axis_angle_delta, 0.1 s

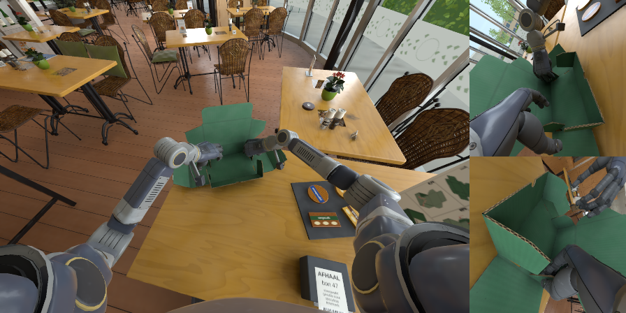R 607 -109 38, 48 3 -88, -4 100 1, 0, tips 13 36 123, 21 47 124, 6 49 123, -12 52 121, -27 53 109. L 494 82 132, 27 14 -95, -55 83 -3, 71, tips 15 -3 125, 20 -87 125, 4 -92 123, -11 -120 114, -28 -92 108. Base. Head -3 52. Camera 105 -3 657, 62 -3 -78, -5 -100 0

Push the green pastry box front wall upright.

right position: 0.1 -0.3 -1.3; rotation: -0.62 0.64 -0.46 1.0; gripper: 0.0; thumb: 0.8 4.2 -2.4; index: -0.2 -2.1 -1.2; middle: -0.1 -0.9 -0.5; ring: 0.1 -0.5 -0.2; little: 0.0 -0.1 0.0
left position: -3.9 -2.0 0.0; rotation: -0.25 0.40 0.88 17.0; gripper: 7.2; index: 0.1 -0.3 0.1; middle: 0.0 0.1 0.1; ring: -0.2 2.6 0.7; little: 0.0 0.0 0.0
base: 0.0 0.0 0.0
head: 0.1 0.0
